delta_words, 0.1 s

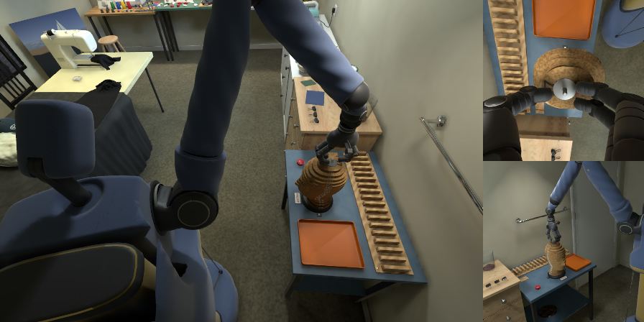R 349 747 603, 0 100 0, -100 0 7, 36, tips 0 -30 159, 15 29 161, -15 29 160. Base. Camera 1060, -4 77 64, 100 5 0

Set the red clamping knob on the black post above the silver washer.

R left 2 up 25 away 20 tipnear 1 cw 1 open 13t500493501i500506500m500506501 B500500500
